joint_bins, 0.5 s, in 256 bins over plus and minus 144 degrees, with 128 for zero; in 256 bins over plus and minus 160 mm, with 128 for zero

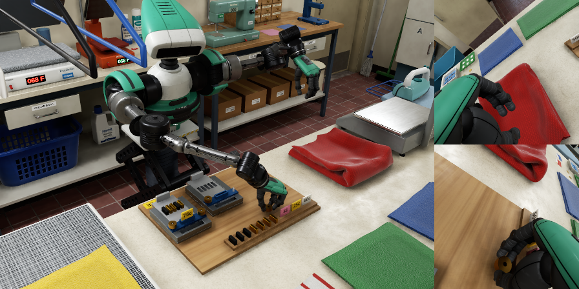R joints 98 16 -93 38 124 -69 -63, 663 -69 34, -2 0 -100, 20 98 -1, 17, tips 15 31 124, 24 61 126, 6 63 125, -10 41 59, -21 40 53. L joints 107 73 -62 113 82 -93 37, 482 304 264, 1 0 -100, -100 0 -1, 24, tips 15 -28 124, 24 -66 125, 7 -66 125, -10 -40 66, -22 -39 60. Torso joints 214. Base. Camera 1347 -924 870, -64 59 -49, 67 74 2

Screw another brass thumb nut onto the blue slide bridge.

131 127 132 125 128 117 120 5 128 128 128 128 128 128 128 128 128 128 128 127 128 129 127 128 128 128 128 128 128 128 63 128 128 128 128 128 128 128 128 128 128 128 128 128 128 128 128 128 128 128
